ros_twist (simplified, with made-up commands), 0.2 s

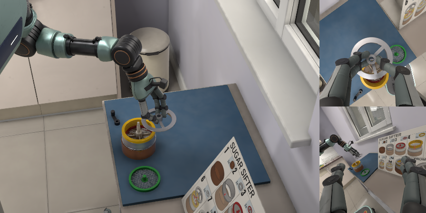R 451 -190 245, 34 94 -7, 88 -34 -34, 126, tips 0 -75 146, 12 74 147, -12 74 147. L 416 280 170, 38 -9 -92, -28 -96 -3, 11, tips 0 14 145, 12 -14 147, -12 -15 146. Camera 648 -854 1266, -14 72 -67, 98 19 0

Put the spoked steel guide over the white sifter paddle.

right_twist: {linear: {x: -0.001, y: 0.001, z: 0.001}, angular: {x: 0.00, y: 0.00, z: 0.00}}
right_gripper: {position: 0.126}
right_thumb: {thumb_x: 0.000, thumb_y: 0.000, thumb_z: 0.000}
right_index: {index_x: 0.000, index_y: 0.000, index_z: 0.000}
right_middle: {middle_x: 0.000, middle_y: 0.000, middle_z: 0.000}
left_twist: {linear: {x: -0.219, y: 0.032, z: -0.007}, angular: {x: 0.04, y: 0.03, z: -0.39}}
left_gripper: {position: 0.000}
left_thumb: {thumb_x: 0.000, thumb_y: 0.008, thumb_z: 0.005}
left_index: {index_x: 0.000, index_y: 0.000, index_z: 0.000}
left_middle: {middle_x: 0.000, middle_y: -0.009, middle_z: 0.001}
